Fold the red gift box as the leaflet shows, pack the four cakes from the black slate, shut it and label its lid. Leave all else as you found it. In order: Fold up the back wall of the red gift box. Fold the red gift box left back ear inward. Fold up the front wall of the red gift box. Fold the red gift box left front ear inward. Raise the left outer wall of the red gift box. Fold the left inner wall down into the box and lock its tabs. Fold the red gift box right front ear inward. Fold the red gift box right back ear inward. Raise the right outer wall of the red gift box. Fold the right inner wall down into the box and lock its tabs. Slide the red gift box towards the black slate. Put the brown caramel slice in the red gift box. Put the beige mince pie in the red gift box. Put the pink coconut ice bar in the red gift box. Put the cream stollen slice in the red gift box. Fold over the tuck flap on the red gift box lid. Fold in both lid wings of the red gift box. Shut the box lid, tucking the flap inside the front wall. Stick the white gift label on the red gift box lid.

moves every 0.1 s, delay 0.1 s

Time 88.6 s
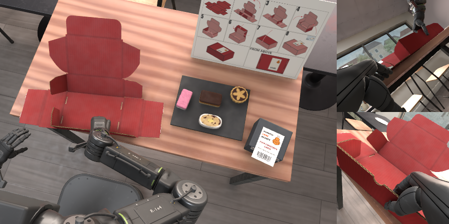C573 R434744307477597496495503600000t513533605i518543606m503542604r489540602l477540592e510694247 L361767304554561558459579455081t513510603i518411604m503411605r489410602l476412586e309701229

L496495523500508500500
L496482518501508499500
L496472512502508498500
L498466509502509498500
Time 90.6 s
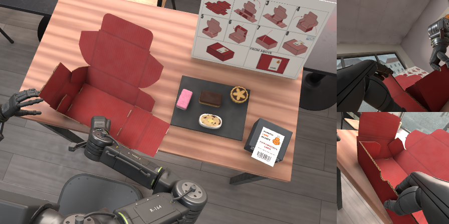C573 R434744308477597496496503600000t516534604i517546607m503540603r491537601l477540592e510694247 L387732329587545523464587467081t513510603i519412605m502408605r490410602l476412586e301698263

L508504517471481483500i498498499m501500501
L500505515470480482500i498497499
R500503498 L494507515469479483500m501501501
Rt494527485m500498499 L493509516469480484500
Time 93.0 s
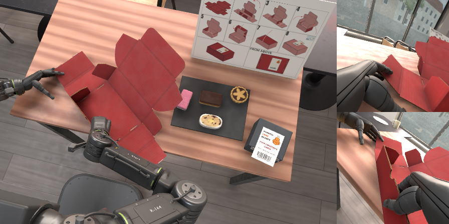C573 R435743308478598497497503600000t518535605i517548607m504537602r491537601l477540592e510695246 L393745353585547477471506405081t513510603i518412604m503411606r490410602l476412586e308683298

R497499493 L495500485500496501500
R496500492 L491499480500494501500m502501500
R496500491 L489499477500492500500i496502500
R497500492 L487499474500490500500
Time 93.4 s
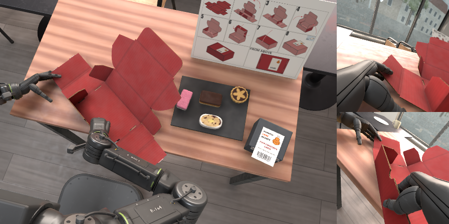C573 R434743306478598496497503600000t518534605i517548607m504537602r491537601l477540592e510695246 L390745348587547483478506403081t513511603i518412604m503412605r490410602l476412586e303685291

R497500492 L486499470500488500500
R497500492 L485499467500487500500i496503500m502500500
R497500491 L484499465500486501500i496505501
R497500492 L483500463500486501500i496506501
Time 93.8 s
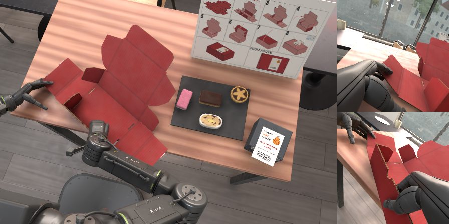C573 R433743303478597496496504600000t517534605i517547607m504537602r491537601l477540592e510695244 L384745339589546496492506400081t513511603i517413604m503410605r490410602l476412586e297690274

R497500492 L483500462500485501500i496507502m502501501
R497500492 L483501461500485500500i497507502
R497500492 L483501461500484501500
R496500492t490528485i498479491m500497499 L484501460500484501500i498505501
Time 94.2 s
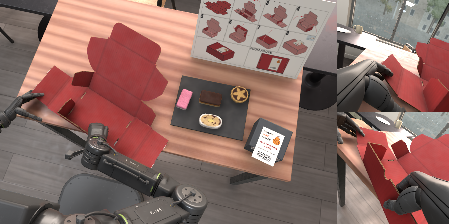C573 R433743301478597495496504600000t515533605i518546607m504539602r491537601l477540592e510695243 L379744328588546511509506401081t513511603i516419606m504409605r490410602l476412586e298696249

R496500493 L486501460500484501500
R497500494 L488501460500485501500i499502500m501504501
Rm501495497 L489501462500486501500i499501500
R498500497 L491501465500486501500
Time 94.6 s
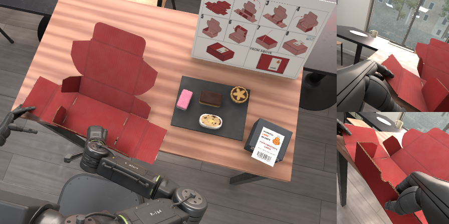C573 R432743299478597495496504600000t513533605i518545606m503540603r491537601l477540592e510696242 L374744316585546526526506404081t513511603i516421607m504409605r490410602l476412586e307698224

L491501469500488501500i500498499
L489499475500490501500m500504501
L485496483500493501500
Ri498482492m499492495r500499499 L480492491i500497500
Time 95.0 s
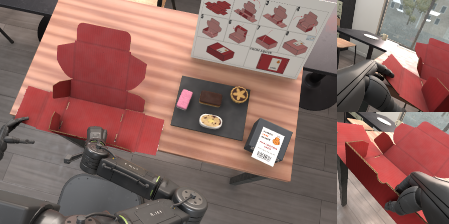C573 R432743299477597495495504600000t512533605i518544606m505541604r490538601l477540592e510696242 L371744308581546536538506407081t513511603i517422606m503412606r490410602l476412586e315695210

L476490498
L473488501m501499500
L477489503i498498499
L485493502i498498499m501498499
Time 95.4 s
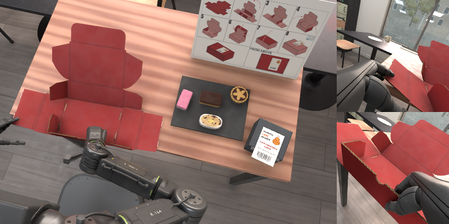C573 R431743299477597495495504600000t511533605i518544606m502541603r490538601l477540592e510696242 L363741308580547537539506408081t513510603i517419606m504413606r490410602l476412586e310690210

Lm500498499
Rt495528485i498484493m502491495 Li500496499m500498499
Li501494499
L500500499m499499500
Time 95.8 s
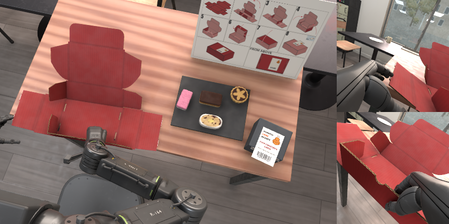C573 R432743299477597495495504600000t511532605i518543606m505541604r490539601l477540592e510696242 L362740308580547537539506408081t513510603i516415605m504411605r490410602l476412586e308689210

Li501496499
hold
L500500499
hold
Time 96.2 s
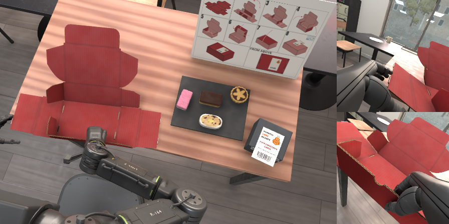C573 R431743299477597495495504600000t511532605i518542606m506541604r490539601l477540592e510696242 L362740308580547537539506408081t513511603i517412604m503410605r490410602l476412586e308689210

L500500499i500499500
hold
Rt496529485i498486494m498490494
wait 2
Rt497517493i498493497m499494496r500499499 L496491500
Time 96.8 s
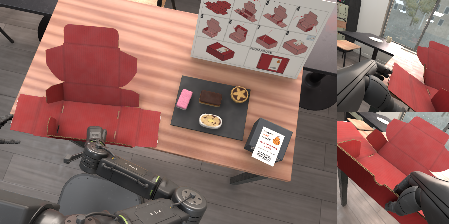C573 R431743299477597495495504600000t511531605i519542605m506541604r490539601l477540592e510696242 L362740308580547537539506408081t513511603i517411604m503410605r490410602l476412586e308689210

Rt500502500i499500500m500499500r500499500 L495483501
Rt500499500i500502500m500501500r500501500l500501500 L504477504502504503500
Rt500499500i500503501m500502501r500502500l500502500 L516477508504510507500
Rt499500499i500503501m501503500r500503500l500503500 L528482513507519512500
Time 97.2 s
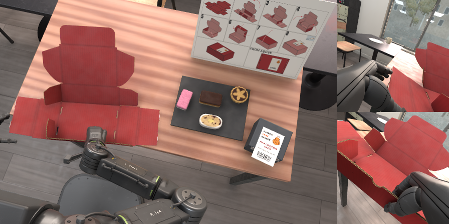C573 R431743299477597495495504600001t512528606i518542606m506541604r490540601l477540592e510696242 L361735309580548536537508407081t513511603i517411604m503410605r490410602l476412586e306687211

Rt499499499i500505501m501504500r500503500l500503500 L534487516509525517500
R500500499t500494499i500514501m500509501r500508500l499511500 L534491517511530520500
R500499497t501489499i500515500m500514501r500516501l499516500 L532494517511532521500
R499499493t501486499i500517499m498518501r500519501l500520500 L530496517511532521500
